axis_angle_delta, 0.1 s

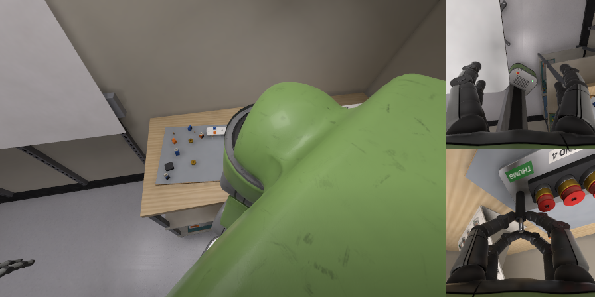R 75 -617 95, -2 -47 -88, 100 -4 0, 12, tips 18 -14 146, 18 15 146, -18 5 143, -18 -6 142. L 515 322 202, 0 0 -100, 52 -85 0, 126, tips 18 74 147, 18 -74 147, -18 -74 147, -18 74 147. Base. Head -56 55. Camera 73 -61 782, 32 -47 -82, -83 -56 0

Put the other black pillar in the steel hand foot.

right position: 0.0 0.0 0.2; rotation: 0.73 0.61 0.29 0.1; gripper: 0.0; thumb: 0.0 0.6 -0.2; index: 0.0 -0.9 -0.3; middle: 0.0 -0.3 -0.1; ring: 0.0 0.4 -0.2
left position: 0.0 0.0 0.0
base: 0.0 0.0 0.0
